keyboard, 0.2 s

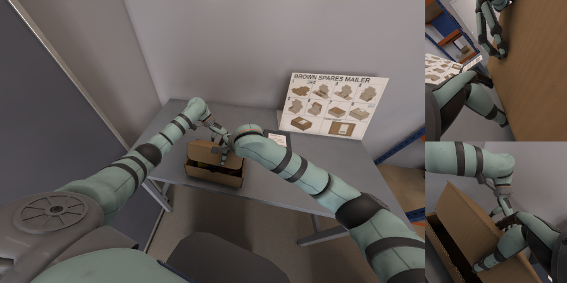R 20 440 332, -27 96 -2, -2 1 100, 81, tips 16 -12 103, 18 84 106, 4 85 105. L 21 514 429, 4 96 -26, -97 10 24, 80, tips 12 7 104, 16 -85 105, 4 -86 105. Base. Head 22 43. Camera 569, -3 75 66, 100 4 0

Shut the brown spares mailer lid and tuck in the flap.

R> a1 f6 s4 i5 x8 thumb 0 -2 0 index 0 2 0 middle 0 1 1 L> x1 index 1 0 0
